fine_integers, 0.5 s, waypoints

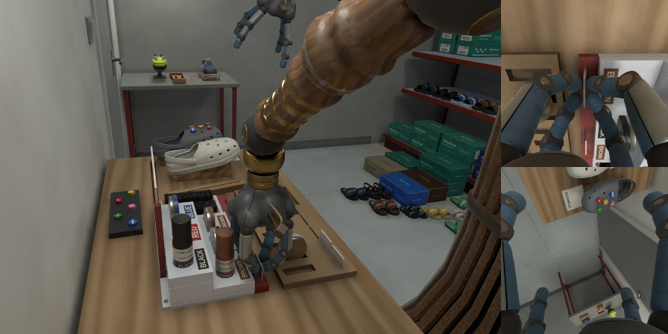R 591 -475 415, 37 -17 -91, 67 -63 39, 195, tips 0 -110 179, 109 0 179, 0 109 179, -109 0 179. L 604 157 45, 0 0 -100, 50 86 0, 17, tips 0 18 178, 19 0 178, 0 -18 178, -19 -1 179. Camera 646 774 531, -3 -91 -40, -100 2 3
59105,-47502,41462,25604,11427,3956,19540,0,-10961,17892,10942,2,17898,0,10942,17898,-10940,2,17898,60357,15719,4508,-8171,-30323,8,1720,0,1840,17830,1888,-4,17835,19,-1841,17831,-1866,-79,17875

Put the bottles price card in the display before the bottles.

59130,-47485,41463,25602,11429,3952,19540,0,-10956,17894,10935,2,17900,0,10936,17900,-10936,2,17900,59731,15666,7793,-8172,-30326,2,1895,0,2140,18030,1834,5,17860,56,-1841,17855,-2045,-29,17973
